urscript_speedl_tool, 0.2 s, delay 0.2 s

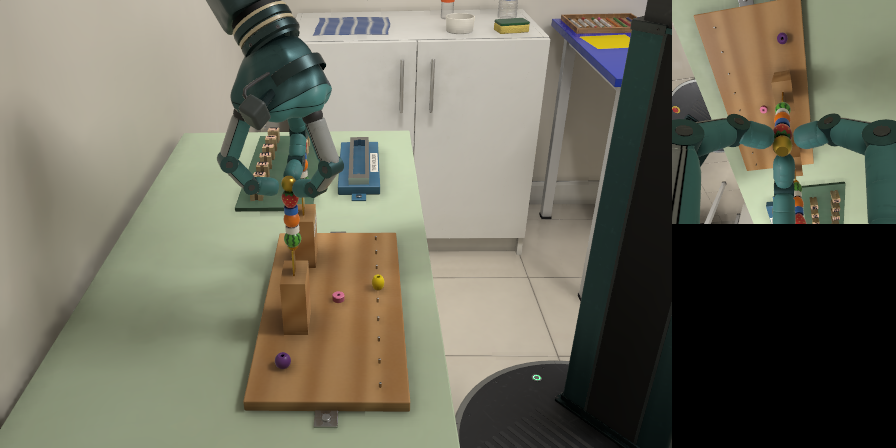R -59 317 632, 0 100 -1, -76 0 65, 20, tips 0 -18 136, 16 9 136, -16 9 136. Base. Camera 504, -1 49 87, 100 3 0

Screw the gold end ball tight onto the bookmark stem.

speedl(in_tool([0.003, 0.002, 0.000, -0.01, 0.00, 1.11]), a=5)
rq_move(236)
set_thumb([0.000, -0.006, -0.006])
set_index([0.002, 0.003, 0.001])
set_middle([-0.003, 0.003, 0.001])
set_base([0.000, 0.000, 0.00])
